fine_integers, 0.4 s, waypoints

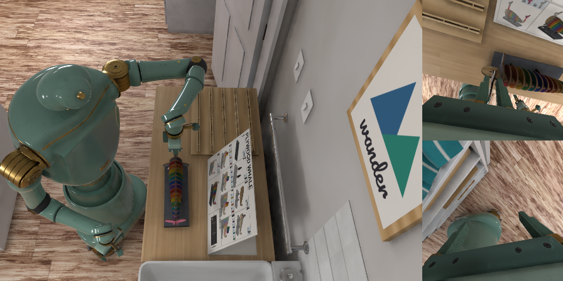R 320 -221 610, 0 0 -100, 0 -100 0, 110. L 394 181 954, 1 0 -100, 57 -82 1, 16. Base. Camera 842 -410 2200, -24 48 -85, 85 52 5
32019,-22083,60960,31390,2,10,11000,39364,18100,95362,29969,9281,69,1568,0,0,0

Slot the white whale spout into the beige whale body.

32017,-22092,60963,31392,2,12,11000,38331,17490,102803,30016,9285,1,5568,5,17,-5
